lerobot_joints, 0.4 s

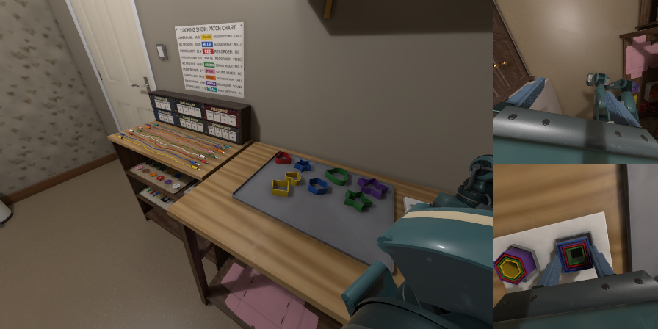R joints 90 128 -100 88 -85 92 -156, 71 -649 42, -10 19 -98, 90 44 0, 51. L joints 8 113 13 105 118 -103 19, 332 434 296, 0 0 -100, 0 -100 0, 110. Torso joints 325. Base. Head -32 33. Camera 105 -47 473, 71 -44 -55, -53 -85 0
{"right_j1.pos": 90.2, "right_j2.pos": 127.8, "right_j3.pos": -100.0, "right_j4.pos": 88.3, "right_j5.pos": -84.7, "right_j6.pos": 91.5, "right_j7.pos": -155.8, "right_grip.pos": 46, "left_j1.pos": 7.8, "left_j2.pos": 113.2, "left_j3.pos": 12.8, "left_j4.pos": 104.7, "left_j5.pos": 118.3, "left_j6.pos": -102.9, "left_j7.pos": 19.1, "left_grip.pos": 100, "t1.pos": 325.1, "forward.pos": 0.0, "left.pos": 0.0, "turn_left.pos": 0.0, "pan.pos": -32.0, "tilt.pos": 33.1}

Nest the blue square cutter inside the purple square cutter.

{"right_j1.pos": 90.2, "right_j2.pos": 127.7, "right_j3.pos": -100.3, "right_j4.pos": 88.2, "right_j5.pos": -84.7, "right_j6.pos": 91.2, "right_j7.pos": -155.9, "right_grip.pos": 60, "left_j1.pos": 7.8, "left_j2.pos": 113.1, "left_j3.pos": 12.8, "left_j4.pos": 104.7, "left_j5.pos": 118.3, "left_j6.pos": -102.9, "left_j7.pos": 19.1, "left_grip.pos": 100, "t1.pos": 325.1, "forward.pos": 0.0, "left.pos": 0.1, "turn_left.pos": 0.0, "pan.pos": -32.0, "tilt.pos": 33.1}
